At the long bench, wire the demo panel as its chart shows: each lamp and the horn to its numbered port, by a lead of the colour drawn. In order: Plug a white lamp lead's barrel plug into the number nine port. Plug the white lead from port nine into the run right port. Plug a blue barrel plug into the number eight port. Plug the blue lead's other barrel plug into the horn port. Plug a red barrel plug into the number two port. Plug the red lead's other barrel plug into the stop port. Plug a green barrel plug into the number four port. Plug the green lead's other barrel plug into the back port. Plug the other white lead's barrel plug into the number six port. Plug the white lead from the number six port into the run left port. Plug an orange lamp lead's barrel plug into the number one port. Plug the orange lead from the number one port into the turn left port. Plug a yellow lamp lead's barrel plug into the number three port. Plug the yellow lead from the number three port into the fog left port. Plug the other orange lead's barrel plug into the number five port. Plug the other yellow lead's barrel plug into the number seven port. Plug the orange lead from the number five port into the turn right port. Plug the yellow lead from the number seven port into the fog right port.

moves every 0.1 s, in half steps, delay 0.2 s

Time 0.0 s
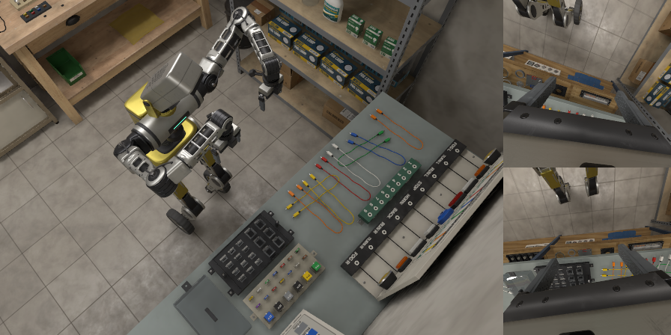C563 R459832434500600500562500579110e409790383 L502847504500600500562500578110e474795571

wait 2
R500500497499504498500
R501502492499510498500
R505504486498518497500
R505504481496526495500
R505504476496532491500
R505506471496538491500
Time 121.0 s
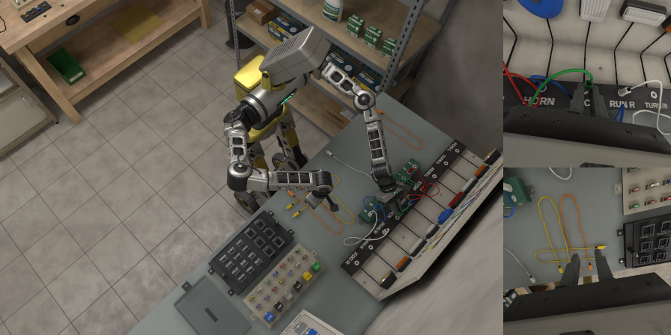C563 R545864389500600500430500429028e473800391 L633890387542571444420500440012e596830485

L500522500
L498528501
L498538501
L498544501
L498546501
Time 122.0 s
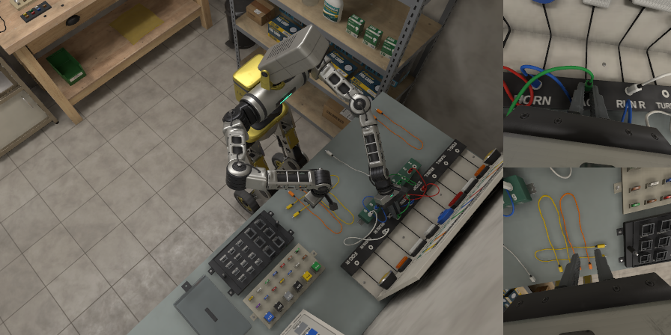C563 R544864390500600500430500429028e473800391 L633895386543569442420500440012e594835484

L498496501
L498494501
hold
hold
L498494501500500500510
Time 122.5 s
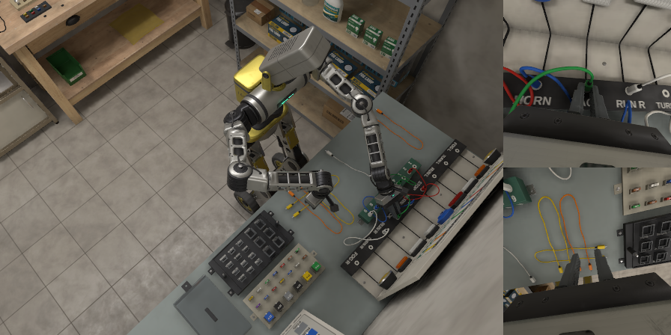C563 R545864389500600500430500429028e473800391 L633895386542571444420500440012e595834484

hold
hold
hold
L500502500
hold
hold
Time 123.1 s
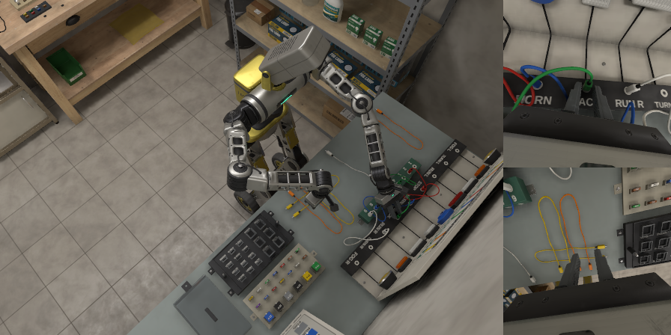C563 R545864390500600500430500429028e473800391 L633894387542571444420500440022e595833484

L495494506
L488482514
L479458531
L466440548e544420544
L456424561502500503500
L448418570508500507506
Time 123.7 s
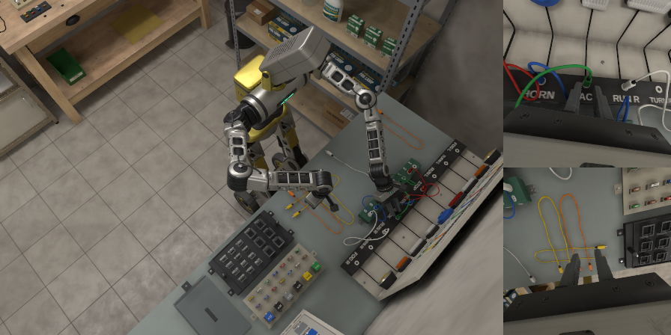C563 R545864389500600500430500429028e473800391 L630890390542571444420500440022e600827489

L446426571519498515500
L446442571534498524500
L440470576547498535500
L432494585554496541500
L420516596555492546500
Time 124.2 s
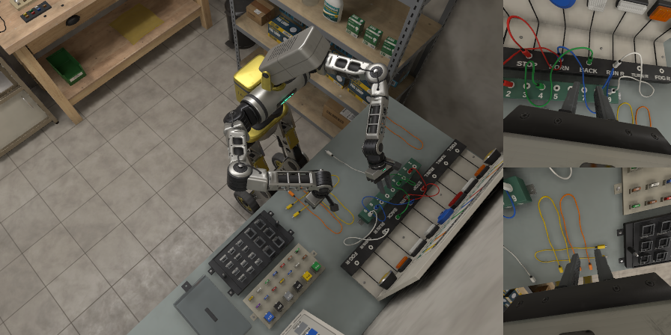C563 R545864390500600500430500429028e473800391 L616870410533584458420500439028e607805503

L410530606552490546500
L407540612551490544500e510514510
L407540612550488545500e512522509
L407540609549488548500e514536509
L410538606550488550500
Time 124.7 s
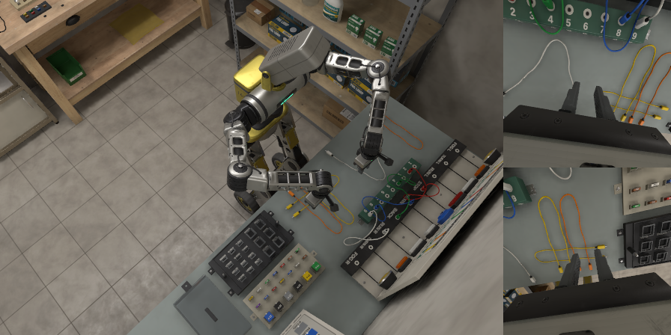C563 R545864390500600500430500429028e473800391 L594876437496600504426500433028e609807505

L416536597550490552500
L424534586546490550500
L443526564536492540500
L463516541525496526500
L482506519513498513500
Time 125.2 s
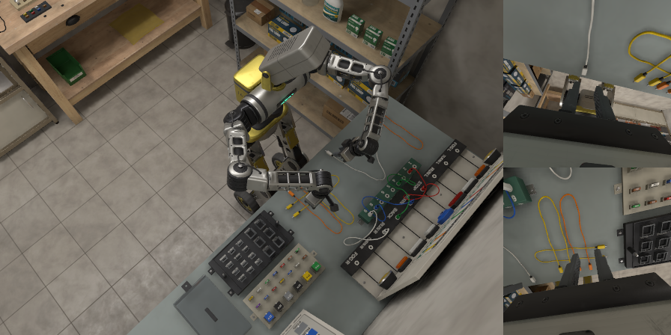C563 R545864389500600500430500429028e473800391 L573886463454579541433500426028e613822507

L494502505
hold
hold
hold
L500516503501502502500
L501532504
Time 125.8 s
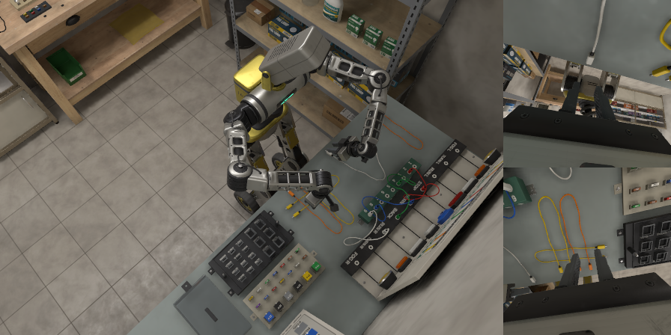C563 R545864389500600500430500429028e473800391 L569887467447571547434500425028e613824507

L501544504501504502500
L501550504
L500546503500502500500
L501534502
L500524500
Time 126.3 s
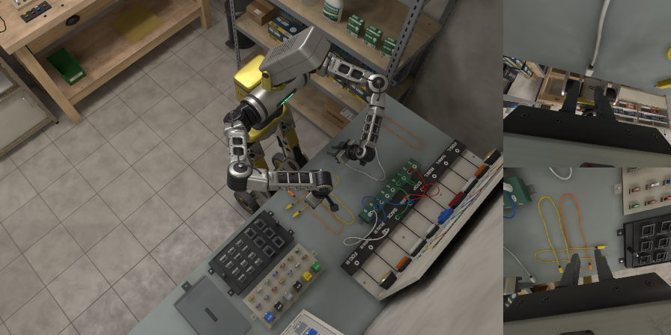C563 R545864389500600500430500429028e473800391 L569897468447570549432500426028e612831505

L500516500
L500508500
hold
hold
L500500500500500500472
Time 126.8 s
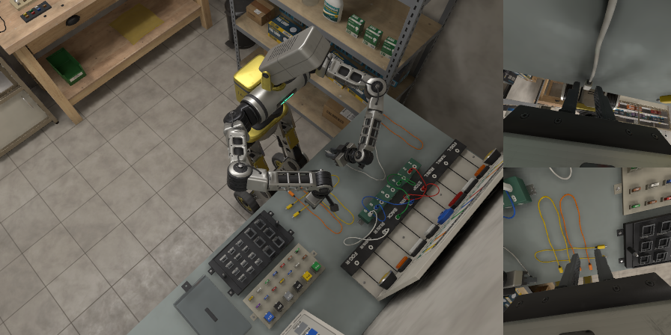C563 R545864389500600500430500429028e473800391 L569902468447570549432500427028e611833505

hold
hold
hold
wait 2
L502482499495500494500
L506462495487502487500
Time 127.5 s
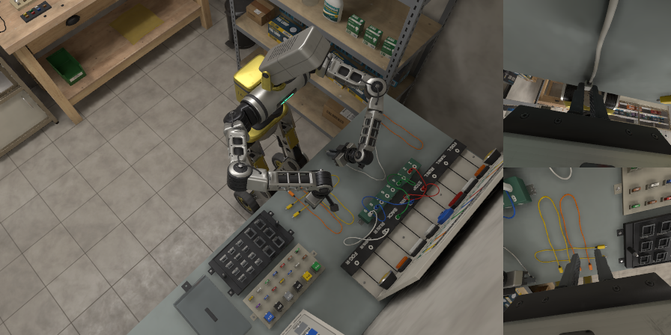C563 R545864390500600500430500429028e473800391 L569902468448570549432500427012e611833505

L521442489476508475500
L538432481467512467500e511414527
L557432472457520460500
L572440465450526458500
L577444459446530459500
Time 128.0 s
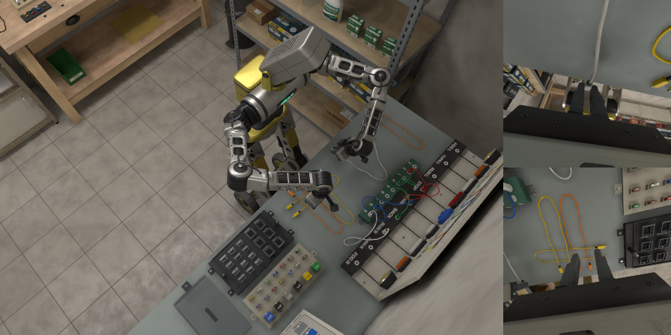C563 R545864389500600500430500429028e473800391 L574891466463585538428500430012e614820509

L580446454444530460500
L584452446441528462500
L590460436440526465500
L597472423440524471500e510508550
L600486411439524473500e512526539
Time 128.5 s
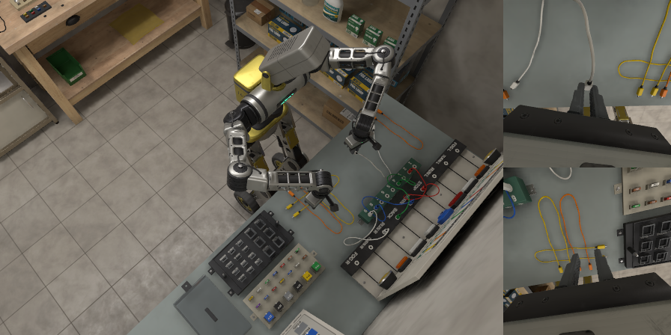C563 R544864390500600500430500429028e473800391 L597875452506599487411499454012e617805527

L592502410443520478500e511538521
L578514415448514482500
L553520434462508486500
L527522457474504492500
L510514477
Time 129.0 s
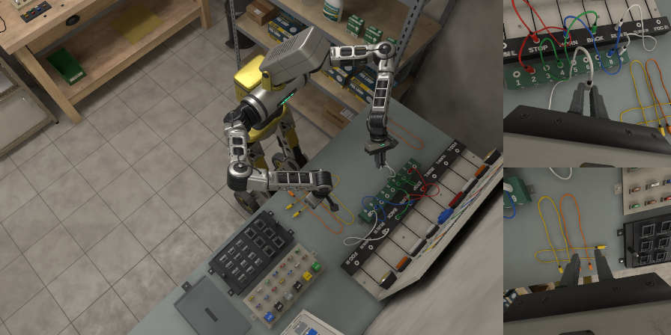C563 R545864390500600500430500429028e473800391 L620874429519577439404500471012e619814532

hold
hold
L498504501500500500500
hold
hold
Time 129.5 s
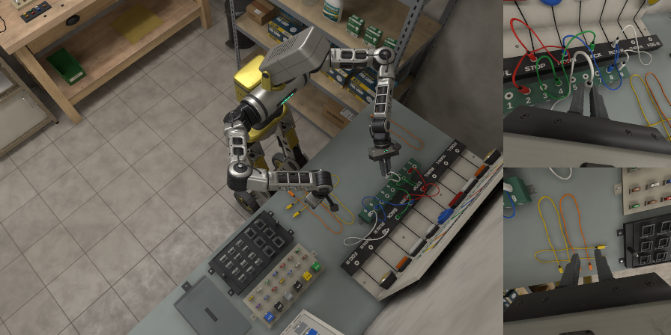C563 R545864389500600500430500429028e473800391 L622876425520572433404500472012e620817531

L507508480
L514518456
L518530441
L518536441499498498500
L511546459
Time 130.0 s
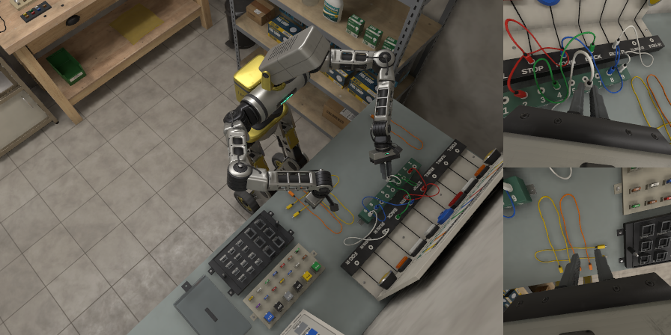C563 R545864390500600500430500429028e473800391 L624879419519572433404500472012e619819523

L505552481e493528475
L504546495e496520488
L502534499
L500524500
L498520501
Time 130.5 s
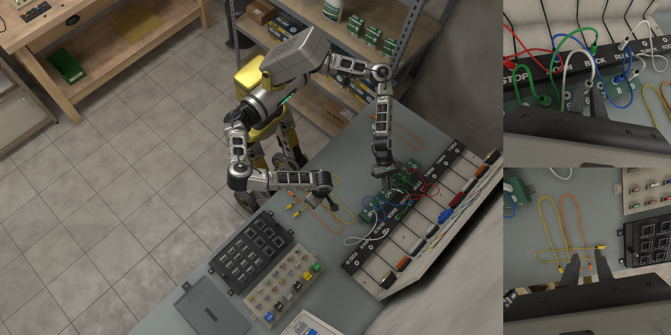C563 R545864390500600500430500429028e473800391 L626891412520571433404500471012e617826516

L498526501
L498538501
L498544501
L500548500
L498542501
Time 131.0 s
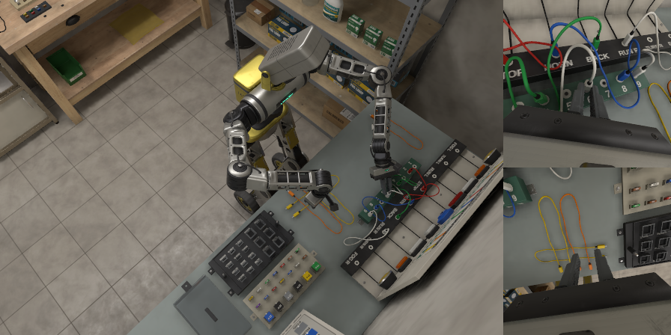C563 R544864390500600500430500429028e473800391 L626895412521570431404501471012e616830516

hold
hold
hold
L498520501
L498500501
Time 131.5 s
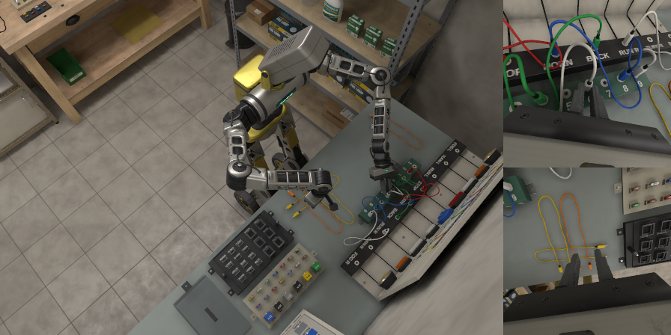C563 R544864390500600500430500429028e473800391 L626895412521569430404501471012e617830516

L498496501e499484496
Le499486498
L498496501
hold
L497496502500500500510
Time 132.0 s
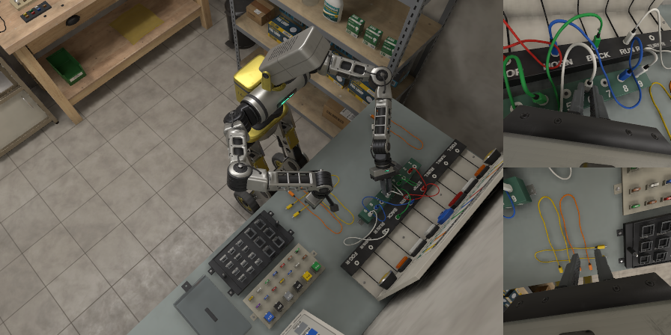C563 R545864389500600500430500429028e473800391 L626895412521571433404500471012e616828515

hold
hold
hold
L502500499
hold
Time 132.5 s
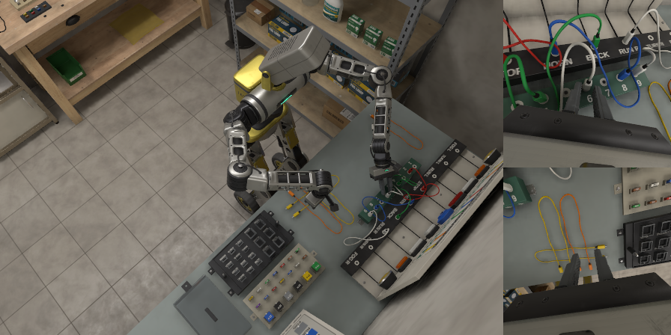C563 R545864390500600500430500429028e473800391 L626894412521571433404500471022e616828515

hold
hold
L498492507
L493482518
L489460539
L485440557
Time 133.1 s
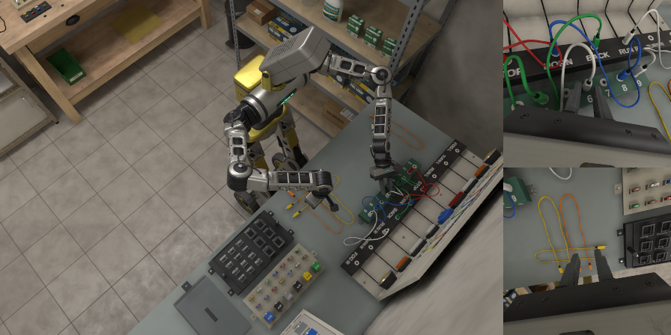C563 R545864389500600500430500429028e473800391 L626893413521571433404500471022e617827517

L479424571502500503500e513448576
L476420581508500504506
L477432578525500506500
L479450571543500513500
L482470569559502518500
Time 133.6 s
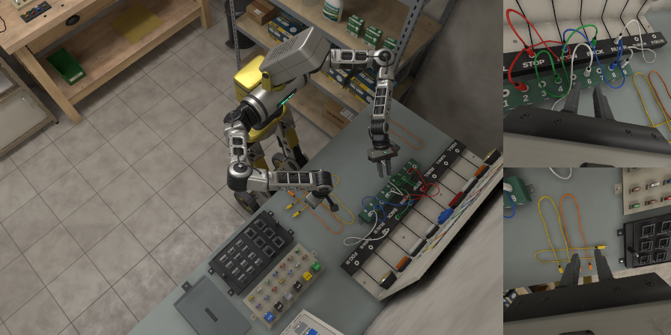C563 R545864390500600500430500429028e473800391 L622877428520573434404500471028e620817533

L486486574569506521500
L489504591570512519500
L498520610569520518500
L507534628567524515500
L515542637565528513500e502504503
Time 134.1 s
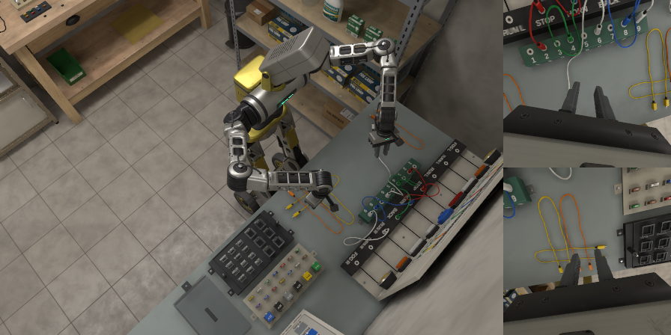C563 R544864389500600500430500429028e473800391 L618871452505599485403501477028e618806531

L517544641567528509500
L519544637569526505500
L518544625568524501500
L518540609564522499500
L514530580550518497500
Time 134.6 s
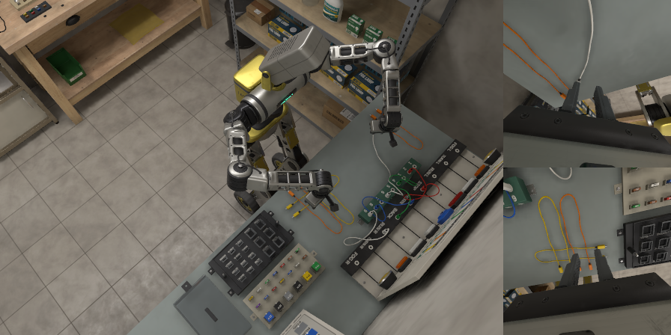C563 R545864390500600500430500429028e473800391 L622882488501590543400500501028e618809531

L510520553535512496500
L504510525519506498500
hold
L500500500
hold
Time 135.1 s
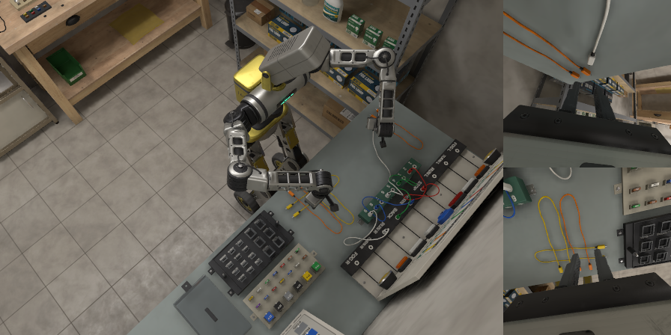C563 R545864389500600500430500429028e473800391 L625888503509571570401500513028e618812526

hold
L500516500
L500532500500498500500
L501544502
L503550500502498499500
L502544499e498522481
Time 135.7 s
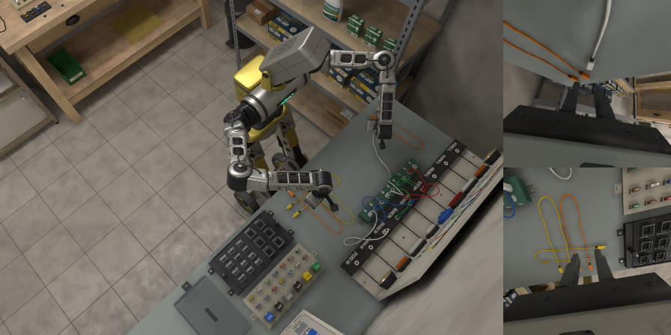C563 R545864389500600500430500429028e473800391 L625893503508570571401500512028e619816525

L500534500e499516488
L500524500e498508491
L500516500e499506496
hold
L500502500
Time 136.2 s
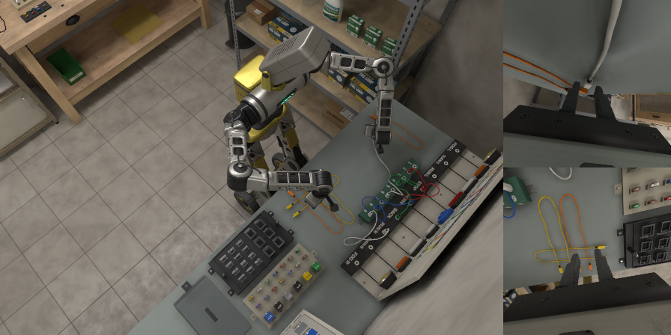C563 R545864390500600500430500429028e473800391 L625902503508570571401500511028e618820521

hold
L500500500500500500472
hold
hold
hold
hold
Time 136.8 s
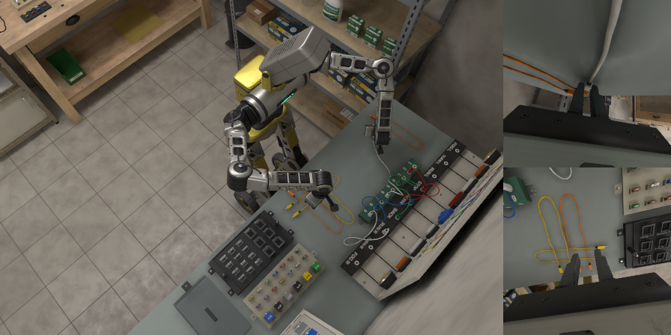C563 R545864390500600500430500429028e473800391 L625902503508570571401500511012e618820521

hold
L499482498493500500500
L502464496484498502500
L509446486470492503500
L515436473458484504500
L526438458448474502500
L536446448443468498500
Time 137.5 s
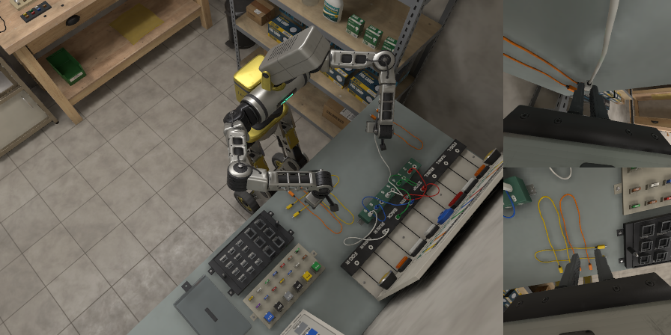C563 R545864389500600500430500429028e473800391 L626893501505581559400500507012e619813533

L543450442440464493500
L547450439437462490500
L550452437439462486500
L555456433441464482500e491496547
L567466423443466478500
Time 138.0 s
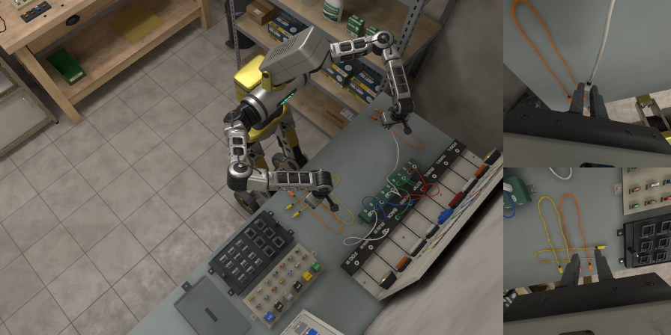C563 R545864389500600500430500429028e473800391 L635880488498599513402500479012e619810548

L580476414443468475500
L592488407445472471500
L595498404451474469500
L588508405458480472500
L576518412465486474500e509522443
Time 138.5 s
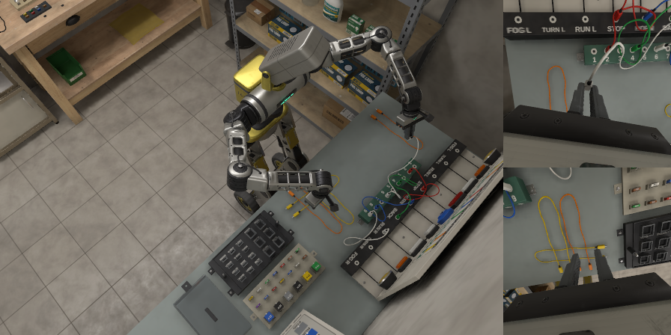C563 R545864390500600500430500429028e473800391 L657872464524588460415500448012e619813551

L555522433475492481500e505518451
L533520457486498488500e504516462
L515514481
L502508493
hold
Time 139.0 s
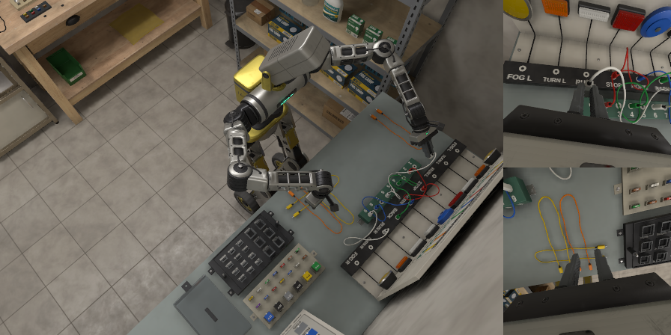C563 R545864389500600500430500429028e473800391 L673875446542571444420500440012e620818540

L500502500500500500500
L500500500
L502502496
L512508483
L524518466
L535528453
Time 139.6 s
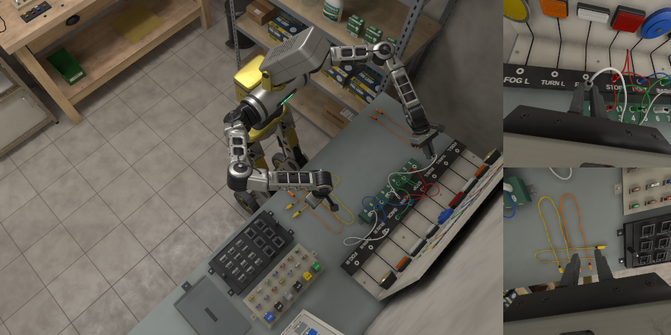C563 R545864390500600500430500429028e473800391 L673876445542571444420500440012e620818539

L538536451499500498500
L526548465
L512554483
L505546496
L501534502
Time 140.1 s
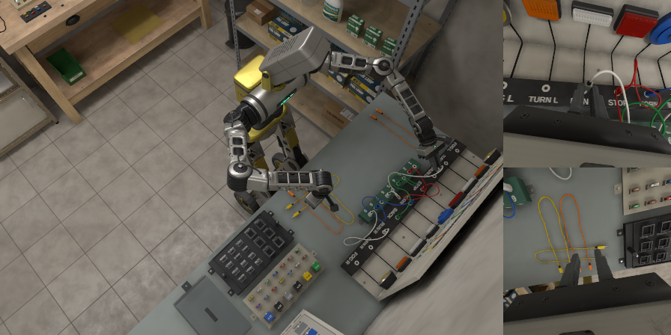C563 R545864389500600500430500429028e473800391 L680884435542571443420500441012e619827524

L500524500
L500522500
L500526500
L500538500
L500546500
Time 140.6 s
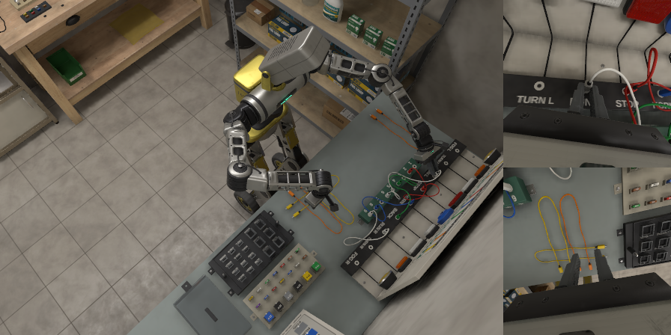C563 R544864390500600500430500429028e473800391 L681893434543570443420500440012e618832521

L500548500
L498544501
hold
hold
L498520501
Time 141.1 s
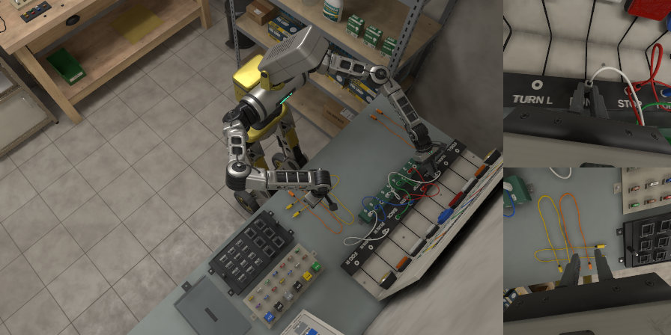C563 R544864390500600500430500429028e473800391 L681894434544568441420500440012e618834521

L498500501
L498496501
L498496501
hold
hold
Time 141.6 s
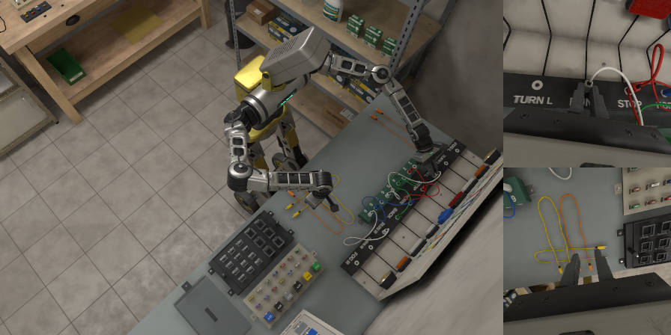C563 R545864389500600500429500429028e473800391 L681894434542571443420500440012e618833521

L498496501500500500510
hold
hold
hold
hold
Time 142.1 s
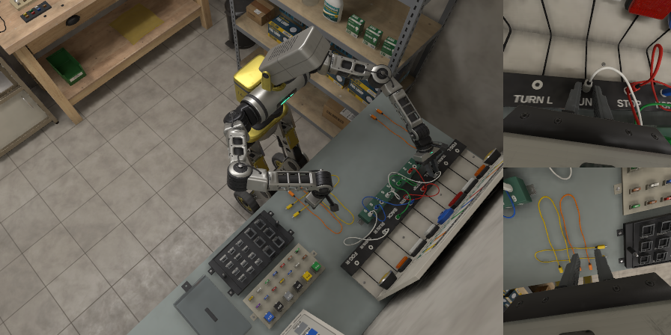C563 R545864390500600500430500429028e473800391 L681894434542570443420500440022e618832521

hold
L495492506
L491482514
L477462530
Re500500500 L466444544e512440569
L455426560502500503500e507434585
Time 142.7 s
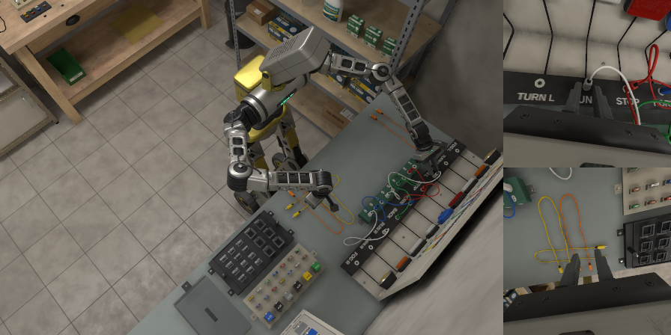C563 R545864389500600500430500429028e473800391 L679891436542571443420500440022e620828527

L449420569506500505506e499442594
L449428569517500512500e493450573
L449444569530500523500
L446468571543500533500
L444490581550500540500
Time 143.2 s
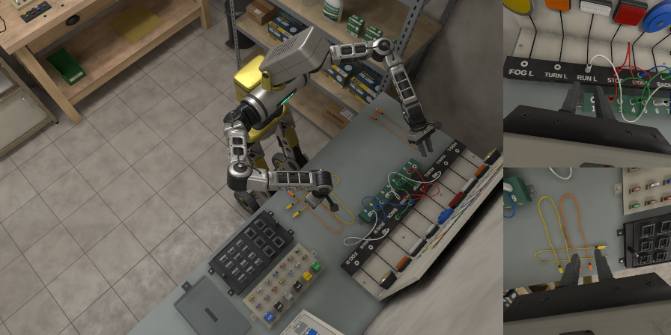C563 R545864390500600500430500429028e473800391 L667872453538577450420500440028e619813547

L437512596552498541500
L431528608550498540500
L427536616548496539500e498496517
L427538619548496539500e497500520
L429540617549496541500e500508513
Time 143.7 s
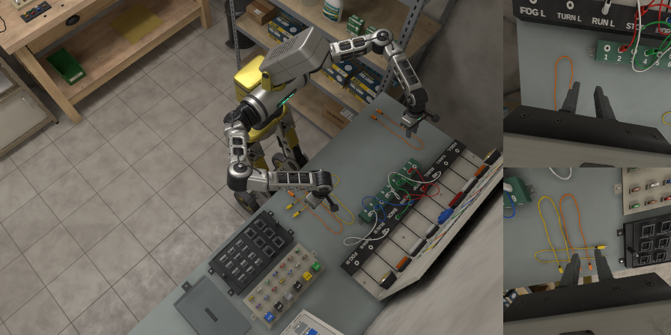C563 R545864389500600500430500429028e473800391 L651874478508599489421500439028e618809550

L429542615550496542500e502514506
L431542608551498544500
L439538597550498542500
L455530572540498532500
L471518547527498522500
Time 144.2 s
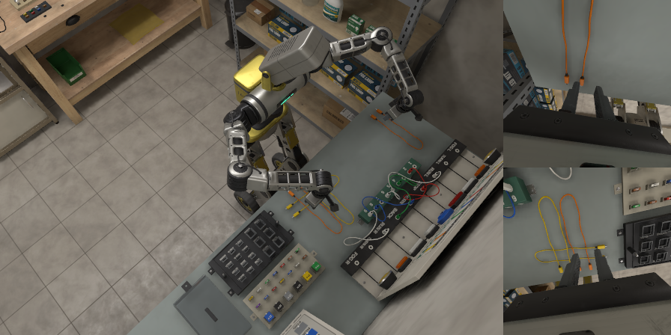C563 R545864390500600500430500429028e473800391 L635883506476593529423500436028e619812553

L485508524514500512500
L495502506504500505500
hold
L500500500
hold
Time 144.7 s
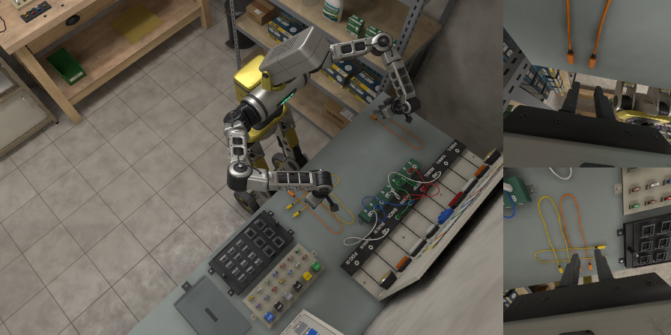C563 R545864389500600500430500429028e473800391 L628888517460579547424500435028e620816550

hold
hold
L498516501501496502500
L497532500501492502500
L497546500501490502500
L498552501501492502500
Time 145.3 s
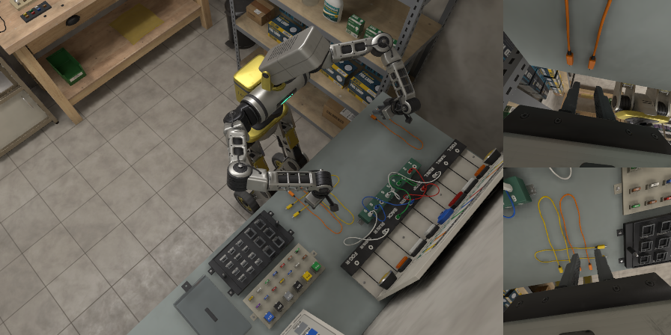C563 R545864390500600500430500429028e473800391 L627891517458578546426500433028e620817549

L498548501500494500500e504532492
L499536498
L500524500
L500516500500500500500
hold
